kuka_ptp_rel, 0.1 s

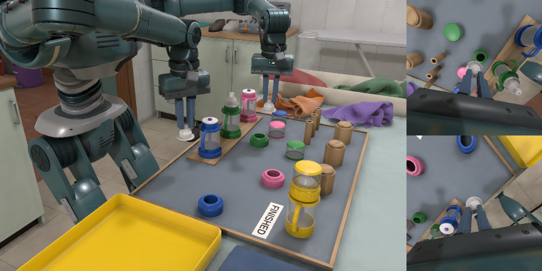R joints 105 26 -108 119 -84 74 -55, 346 -60 954, -1 -1 -100, -56 -83 1, 14. L joints 94 46 -98 102 -89 84 -19, 466 207 954, 0 1 -100, -96 -27 0, 14. Torso joints 404. Base. Camera 755 -716 1291, -43 79 -43, 88 48 0

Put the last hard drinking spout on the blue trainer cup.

R: PTP_REL {A1 -0.14, A2 -4.05, A3 1.65, A4 -3.40, A5 1.36, A6 0.95, A7 0.72}
R: GRIP(9.0)
L: PTP_REL {A1 0.65, A2 3.55, A3 -0.03, A4 3.16, A5 -0.03, A6 0.49, A7 3.59}
L: GRIP(8.9)
SET_torso({t1 1.0})
